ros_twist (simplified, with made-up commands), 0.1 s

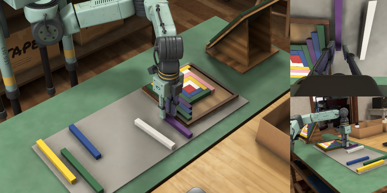R 720 124 845, 0 0 -100, -1 -100 0, 24. Base. Camera 1419 -580 1769, -57 50 -66, 66 75 0

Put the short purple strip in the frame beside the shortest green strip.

twist: {linear: {x: 0.001, y: -0.001, z: -0.022}, angular: {x: 0.00, y: 0.00, z: 0.00}}
gripper: {position: 0.024}
cmd_vel: {linear: {x: 0.000, y: 0.000}, angular: {z: 0.00}}
